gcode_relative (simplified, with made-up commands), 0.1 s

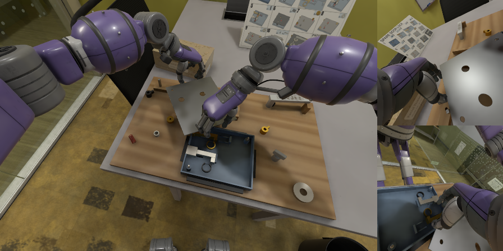R 423 -78 830, -4 2 -100, -44 90 4, 46, tips 15 16 125, 24 77 126, 7 77 125, -10 40 66. L 629 -4 827, -1 0 -100, -46 89 1, 46, tips 15 -17 125, 24 -78 125, 6 -77 125, -10 -40 66. Base. Head 0 58. Camera 171 0 1246, 53 0 -85, 0 -100 0

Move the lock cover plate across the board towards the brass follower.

T1 G91 G1 X7.5 Y-15.7 Z-0.7 A0.0 B0.0 C2.5 S44.0
T2 G91 G1 X3.2 Y-6.2 Z-0.7 A0.1 B0.0 C2.9 S46.7
